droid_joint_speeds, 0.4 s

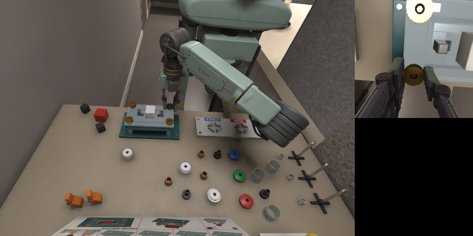R joints -15 105 52 139 51 101 43, 349 -211 95, 0 0 -100, 7 -100 0, 26. Torso joints 576. Base. Camera 862 -238 571, -68 8 -73, 2 100 9

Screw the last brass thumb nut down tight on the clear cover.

[0.02, -0.03, -0.01, 0.00, 0.01, 0.03, 0.10, 0.87, 0.000, 0.000, 0.000, 0.000]
